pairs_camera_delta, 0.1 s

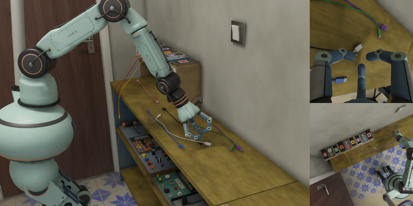R 192 128 1404, 55 82 15, 12 10 -99, 26, tips 0 -21 133, 18 10 133, -18 10 133. Base. Camera 1460, -5 -93 -37

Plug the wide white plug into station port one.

position x=+1 y=+2 z=+1 thumb thumb_x=+0 thumb_y=+0 thumb_z=+0 index index_x=+0 index_y=+0 index_z=+0 middle middle_x=+0 middle_y=+0 middle_z=+0 | base forward=+0 left=+0 turn_left=+0.0
